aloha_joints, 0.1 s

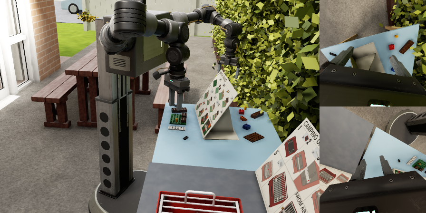R joints 122 46 -119 136 -71 11 116, 395 -299 318, 0 0 -100, -86 51 0, 41. L joints 118 74 -133 111 -73 2 28, 391 521 220, -1 0 -100, 99 -11 -1, 107. Torso joints 789. Base. Camera 844 -1342 804, -41 82 -40, 89 46 3
[2.056, 1.293, -2.313, 1.935, -1.277, 0.033, 0.487, 0.98, 2.129, 0.805, -2.082, 2.367, -1.237, 0.196, 2.027, 0.37, 0.789, 0.000, 0.000, 0.000]

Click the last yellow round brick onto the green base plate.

[1.814, 1.259, -2.201, 1.800, -1.166, -0.014, 0.467, 0.99, 2.121, 0.804, -2.084, 2.364, -1.235, 0.189, 2.025, 0.37, 0.791, 0.000, 0.000, 0.000]
